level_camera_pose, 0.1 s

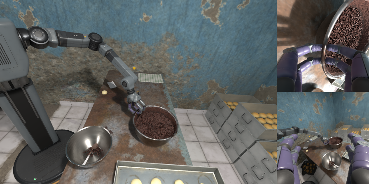R -440 242 235, 70 7 71, 68 22 -70, 151, tips 22 -87 176, 22 87 176, -22 87 176, -22 -87 176. L 64 719 734, 40 87 -30, 70 -50 -52, 6, tips 22 18 155, 22 -8 151, -22 -9 153, -22 16 154. Camera 827, 5 57 82, 100 -8 0
R390560309570507571568522430151t500500500i500500500m500500500r500500500 L516680434540587470570450448006t500500500i500500500m500500500r500500500

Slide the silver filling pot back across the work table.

R390561309570507571568522430151 L517680433540587470569450448026t500512502i500482502m500482501r500512500
